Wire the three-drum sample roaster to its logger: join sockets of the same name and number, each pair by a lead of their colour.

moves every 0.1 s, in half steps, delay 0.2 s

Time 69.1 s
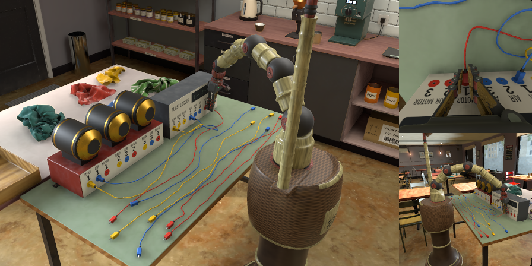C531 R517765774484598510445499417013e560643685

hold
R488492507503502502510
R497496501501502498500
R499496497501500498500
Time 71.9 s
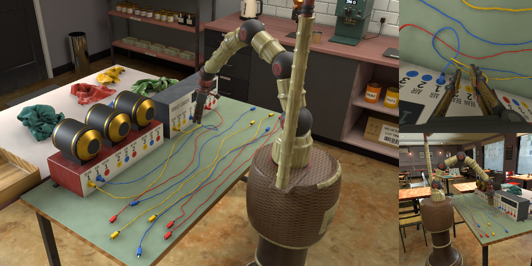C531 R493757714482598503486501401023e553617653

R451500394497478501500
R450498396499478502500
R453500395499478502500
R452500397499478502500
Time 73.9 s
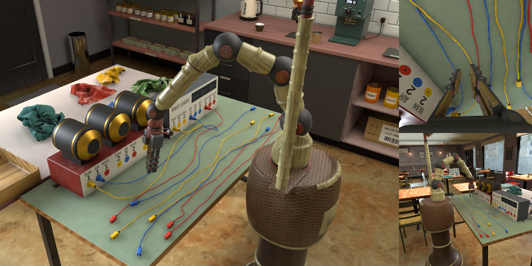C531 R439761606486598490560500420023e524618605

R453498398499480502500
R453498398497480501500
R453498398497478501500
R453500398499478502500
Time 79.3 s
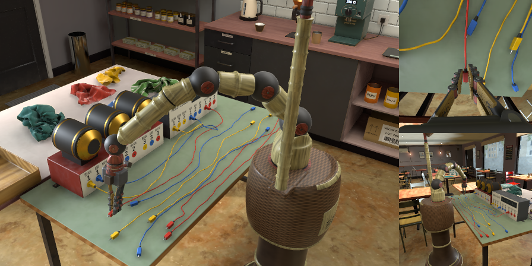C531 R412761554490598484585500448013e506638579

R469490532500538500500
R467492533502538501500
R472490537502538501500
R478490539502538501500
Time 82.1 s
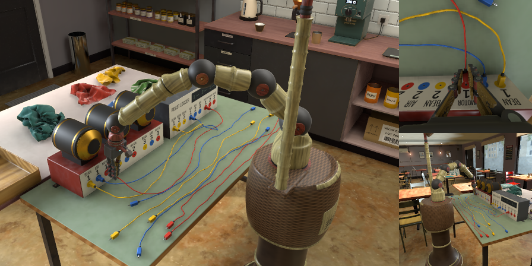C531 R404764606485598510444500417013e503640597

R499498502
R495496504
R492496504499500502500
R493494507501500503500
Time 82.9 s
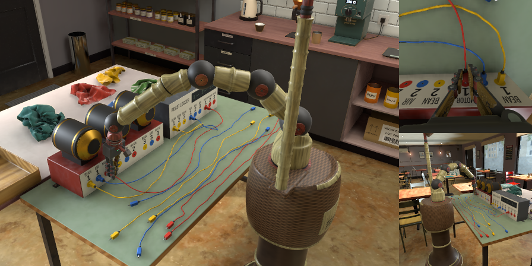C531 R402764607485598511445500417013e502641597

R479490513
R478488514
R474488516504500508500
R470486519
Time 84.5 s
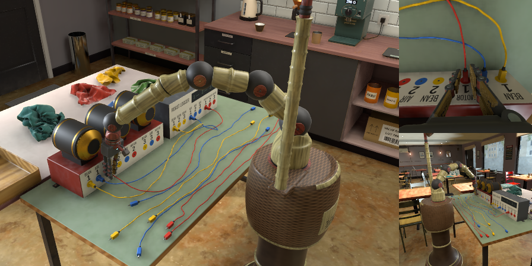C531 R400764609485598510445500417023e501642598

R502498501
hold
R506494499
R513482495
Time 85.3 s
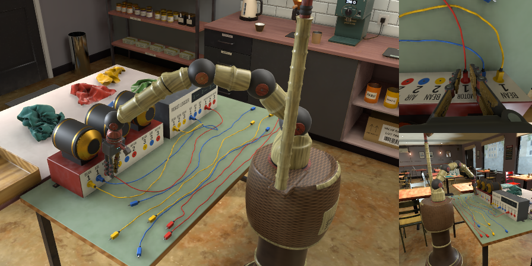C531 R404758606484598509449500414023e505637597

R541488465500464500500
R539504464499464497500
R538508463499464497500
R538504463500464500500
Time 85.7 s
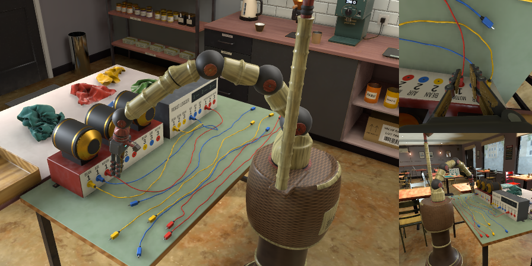C531 R411757599483598506468500405023e510629595

R542506463500462500500
R540504462498462499500
R540506462498464499500
R539506464498464499500
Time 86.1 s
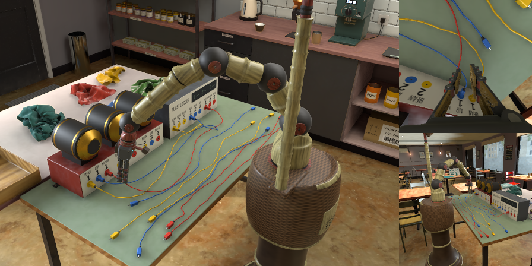C531 R420759590482598500498500400023e514626592

R538506463499464502500
R539506461500462500500
R540512462500462500500
R537518467498464499500
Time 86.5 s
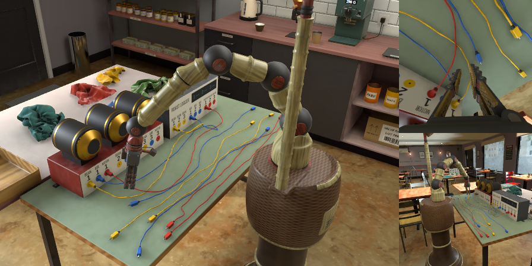C531 R426761583482598496521500402023e517623590

R532526471498466499500
R522528479498468499500
R515528489500474500500
R509520497499486502500
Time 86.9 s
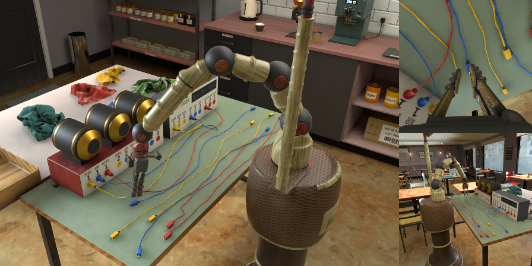C531 R432766576484598492545500411023e517625588

R506512499499494502500
hold
hold
hold
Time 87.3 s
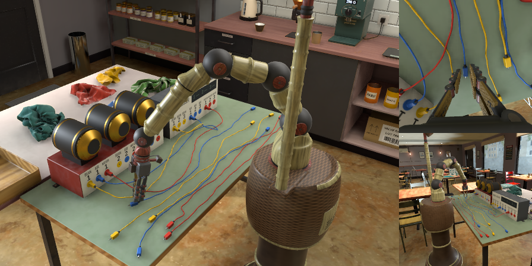C531 R433770576484598490552500414023e516627588

R504502501
R503510502
R503520502
R502522501500500500500
R503518499
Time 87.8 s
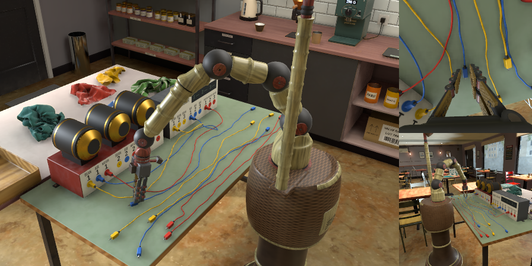C531 R433773576484598490551500414023e515628588

R503510499
hold
hold
R502498501500500500476
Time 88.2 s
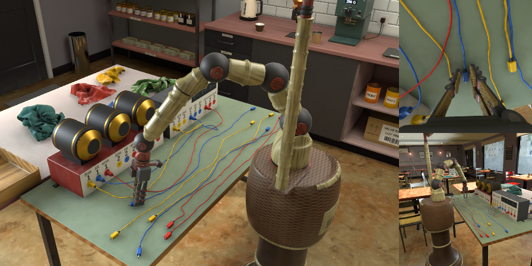C531 R433776576484598491551500414023e514630588

hold
hold
hold
hold
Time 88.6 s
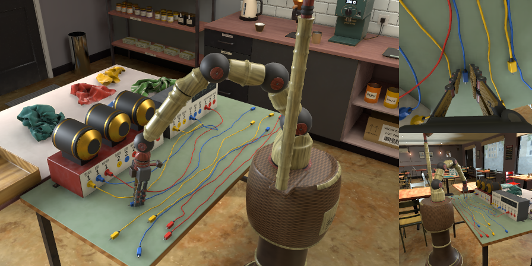C531 R433776576485598490552500414023e514630588

hold
R504496501
hold
hold
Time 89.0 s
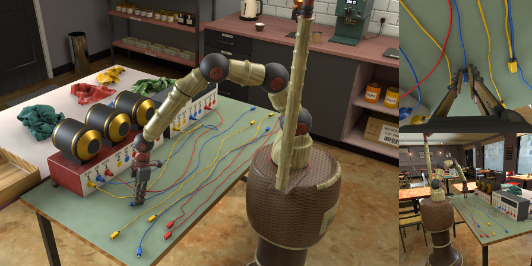C531 R433776576485598490551500414014e514630588

hold
hold
hold
R503472499
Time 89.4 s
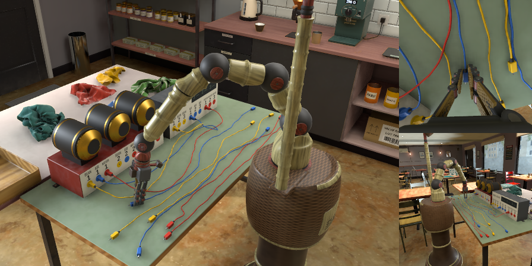C531 R433776576485598491551500414013e514630588

R502446501500502500500
R493420507500510500500
R484418516500520500500
R469438532500530500500
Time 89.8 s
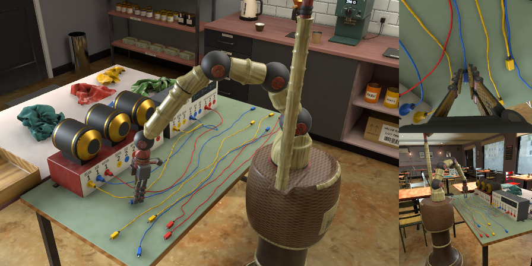C531 R432767576484598491549500413013e517625588

R457466546501536498500
R452486557501538498500
R454488563502536501500
R467488570501536503500
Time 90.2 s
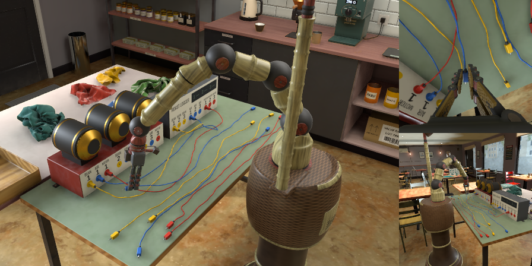C531 R425759583483598494530500405013e516624592

R481488574501538503500
R494488576502538501500
R503490577502536501500
R512490578500536500500
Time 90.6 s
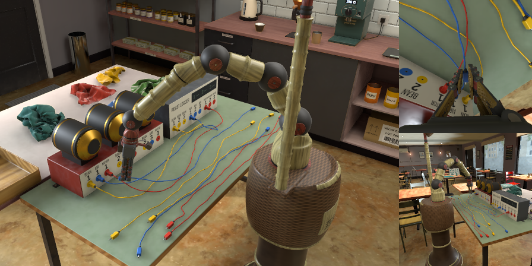C531 R419757600482598500500500400013e515625598

R519492578500536500500
R525492577503538499500
R527496574503538499500
R522508571500538500500
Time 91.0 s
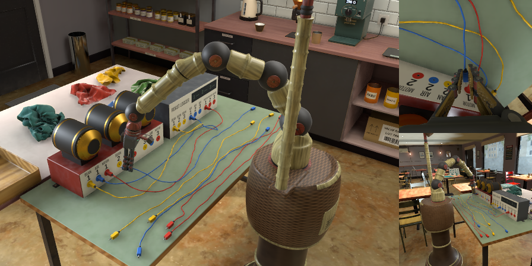C531 R422756617482598504474500403013e516623604

R514520565500536500500
R503528553500530500500
R495528535503524499500
R495520518502514501500
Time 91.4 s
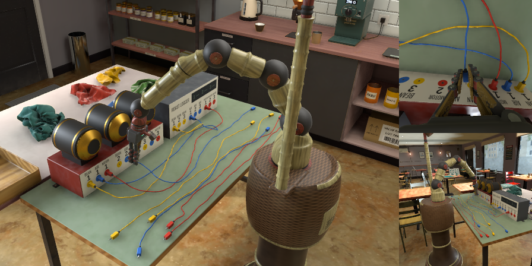C531 R424760630484598508450499413013e515626610

R497510508502506501500
R501500503
hold
hold
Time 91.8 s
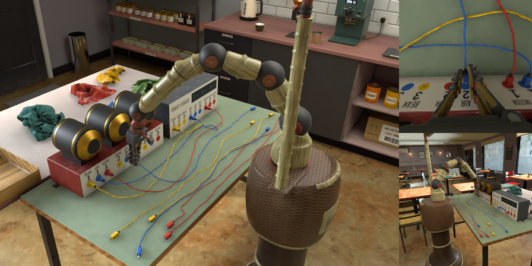C531 R423764633485598510444500417013e513629611

R501498503
R497498505
R494498505
R493496507
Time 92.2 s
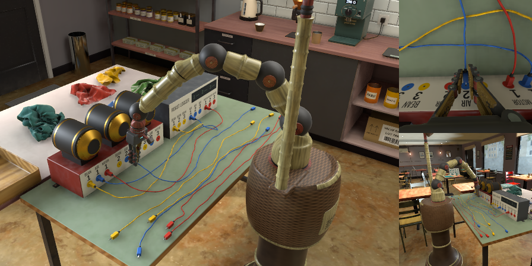C531 R423764633485598510445500417013e513630611

R493494507501500503500
R493492507502500504500
R490490508
R486490510504500505500
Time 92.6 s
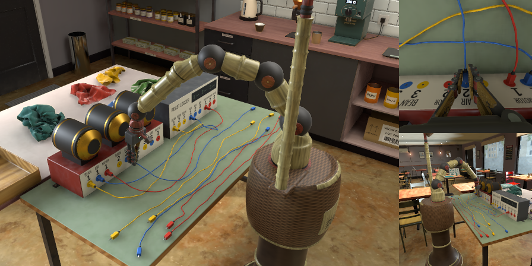C531 R421765634485598510445500417013e512631611

R482488512503500507500
R482488512503500507500
R481488514503500507500
R477488516
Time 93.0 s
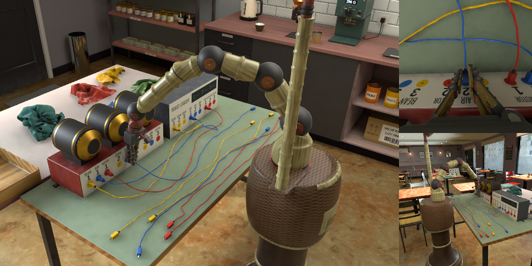C531 R420765635485598511445500417013e511632612

R473486518
R470486519503500509500
R474486516
hold
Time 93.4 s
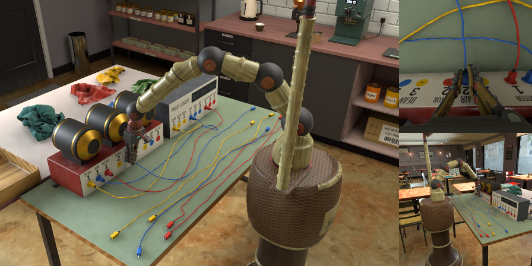C531 R419765636485598510445500417013e510633612

hold
R490492508502500504510
R499496502499500502500
R502496501
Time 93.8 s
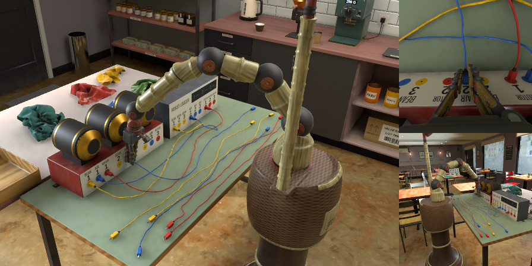C531 R419765636485598510445500417013e510633613

R502498501501502503500
hold
R507494497502500501500
hold
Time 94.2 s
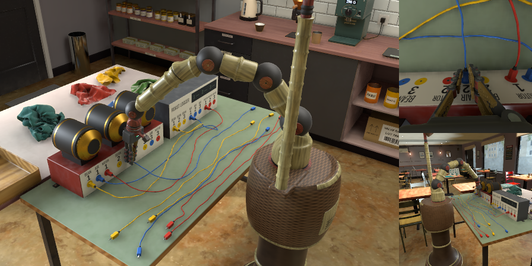C531 R418765636485599509444500417023e510633613

hold
hold
hold
hold
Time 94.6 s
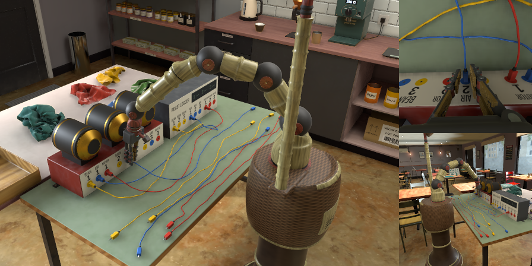C531 R419765636485598510444500417023e511632612

hold
R512482493
R521468490500502500500
R537452496500508500500
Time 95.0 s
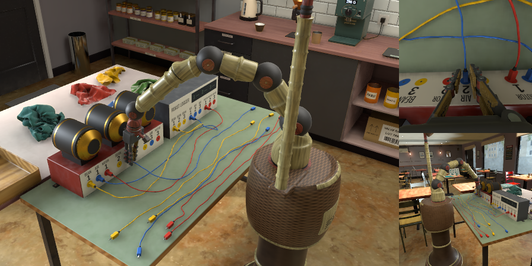C531 R419765636485598510444500417023e511631612

R552452509500514500500
R566466535500518500500
R574484562500522500500
R577498579499524497500
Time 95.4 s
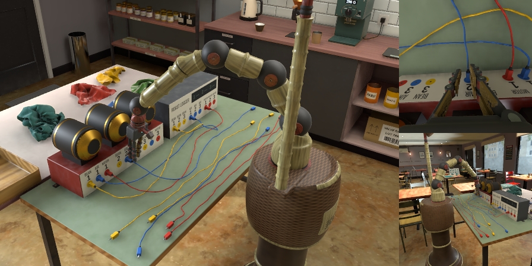C531 R427756636485598511439500421023e519622612

R577500582499524497500
R579500583500524500500
R580498581500524500500
R582500583501524498500
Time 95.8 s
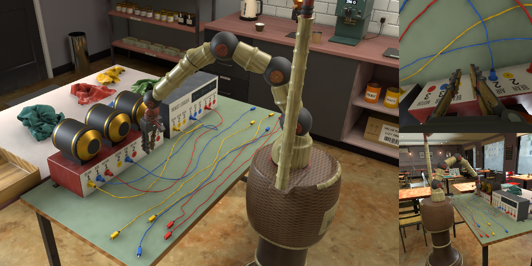C531 R442756652488598513426500432023e527618619

R580500581501524498500
R579500583501524498500
R579500583501524498500
R579500583503524499500
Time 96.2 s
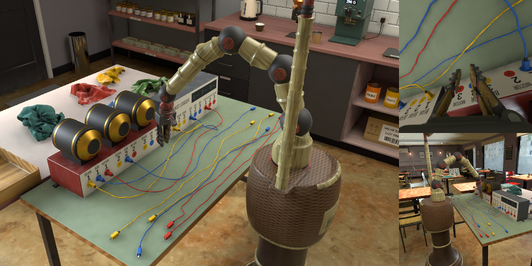C531 R459757669490598514416499446023e534615627

R580500581501526498500
R579498583501524498500
R579500583501524498500
R580502581500524500500
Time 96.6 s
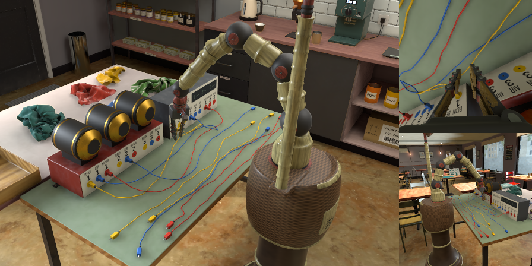C531 R476757686493598516408500462023e541614635

R580502581502524501500
R579500583503524499500
R579500583501524498500
R579500583501524498500
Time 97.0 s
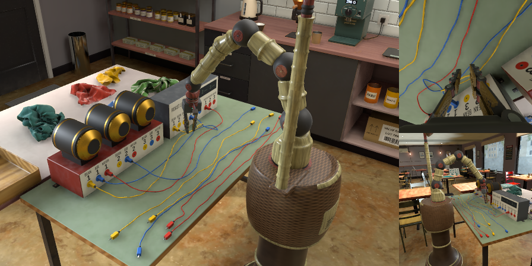C531 R494758705496598517402499480023e548614643

R579502583501524498500
R577500582501524498500
R577500582503524499500
R578500580503524499500
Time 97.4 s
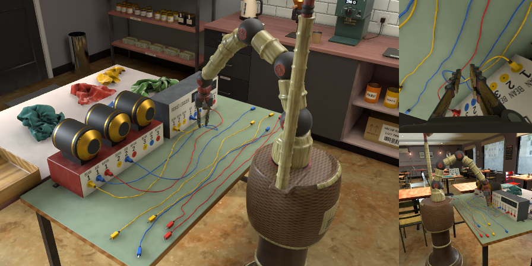C531 R510759723499598517400500498023e554616652

R578500580501524498500
R577500582501524498500
R577500582501524498500
R578500580503524499500
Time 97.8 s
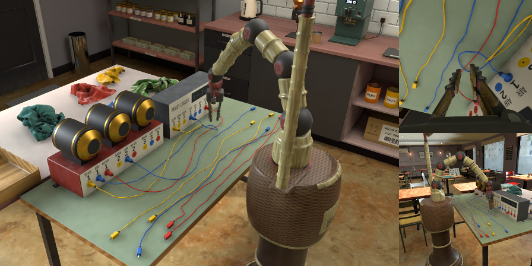C531 R527760740503598517401500515023e561619662

R577500579503524499500
R577500579501524498500
R577498579501524498500
R577500579501524498500
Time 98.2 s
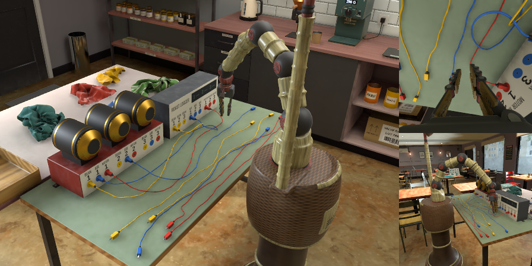C531 R542761755505598517405500530023e568624671

R577500579503524499500
R577500579503524499500
R577500579503524499500
R575500578501524498500
